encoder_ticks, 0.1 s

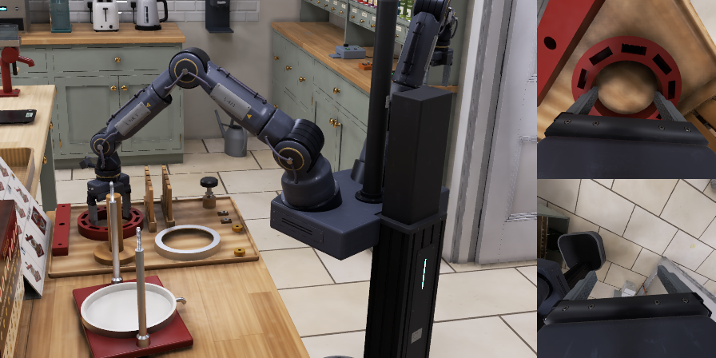R joints 51 -5 -13 90 -10 76 -63, 183 -567 1166, 0 0 -100, 0 -100 0, 110. L joints 24 46 -25 76 3 48 -33, 458 526 892, 0 0 -100, 15 -99 0, 101. Torso joints 589. Base. Camera -1135 1437 1704, 68 -64 -36, -68 -73 3
2625,1996,1902,3076,1934,2916,1333,110,2320,2575,1769,2909,2079,2591,1678,101,589,0,0,2048

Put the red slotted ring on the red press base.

2626,1996,1901,3075,1934,2916,1332,110,2311,2556,1765,2913,2073,2606,1680,105,589,0,0,2048
